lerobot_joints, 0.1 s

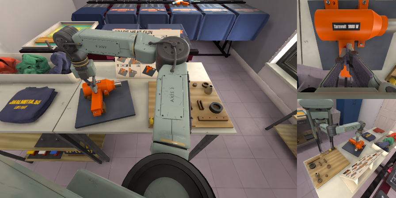R joints -6 108 -88 93 -73 91 66, 533 434 115, 2 1 -100, 57 -82 0, 0. Torso joints 611. Base. Head 20 50. Camera 226 24 537, 61 22 -76, 34 -94 0
{"j1.pos": -6.4, "j2.pos": 107.7, "j3.pos": -87.7, "j4.pos": 93.5, "j5.pos": -73.0, "j6.pos": 90.8, "j7.pos": 65.7, "grip.pos": 0, "t1.pos": 611.3, "forward.pos": 0.0, "left.pos": 0.0, "turn_left.pos": 0.0, "pan.pos": 20.0, "tilt.pos": 50.0}

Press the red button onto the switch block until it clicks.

{"j1.pos": -6.7, "j2.pos": 106.4, "j3.pos": -89.2, "j4.pos": 93.7, "j5.pos": -73.8, "j6.pos": 89.7, "j7.pos": 65.7, "grip.pos": 0, "t1.pos": 609.8, "forward.pos": -0.1, "left.pos": -0.1, "turn_left.pos": 0.0, "pan.pos": 20.0, "tilt.pos": 50.0}
